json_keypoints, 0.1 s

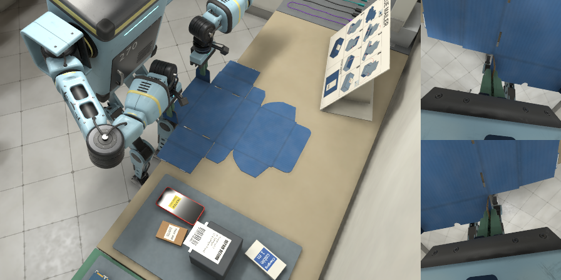R 300 -94 57, -1 0 -100, 5 -100 0, 3. L 287 140 57, -1 0 -100, 5 -100 0, 2. Base. Camera 865 -653 1072, -31 44 -84, 83 55 -2
{"right": {"points": [300.6, -94.4, 177.1, 299.3, -83.0, 57.1, 300.5, -105.5, 57.1]}, "left": {"points": [288.2, 139.8, 176.9, 287.4, 129.0, 56.9, 286.3, 151.1, 57.0]}, "base": [0.0, 0.0, 0.000]}

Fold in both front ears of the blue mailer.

{"right": {"points": [300.8, -94.3, 177.1, 299.3, -76.6, 57.1, 301.1, -111.7, 57.1]}, "left": {"points": [289.0, 139.6, 176.9, 288.7, 121.9, 56.9, 286.8, 158.0, 57.0]}, "base": [-0.1, 0.0, 0.000]}
